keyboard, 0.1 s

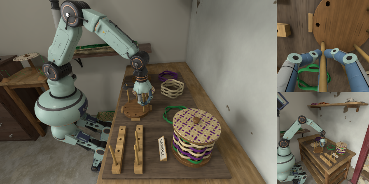R -11 483 595, 0 100 0, 44 0 90, 5, tips 0 -10 146, 10 6 146, -9 5 147. Base. Camera 591, -5 56 82, 100 9 0

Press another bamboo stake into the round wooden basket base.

> f3 x5
